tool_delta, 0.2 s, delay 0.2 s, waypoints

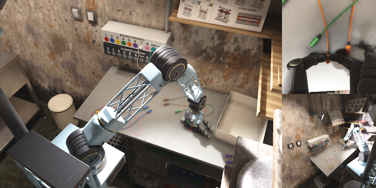R 315 1236 882, 4 100 -2, 91 -5 -42, 4, tips 0 -18 157, 30 113 167, 0 10 159, -30 113 166. Base. Camera 1239, -1 72 70, 100 2 0

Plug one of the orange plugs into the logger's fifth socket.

R500499500501500500496t500517490i500492505m500473480r500493504 B500500500
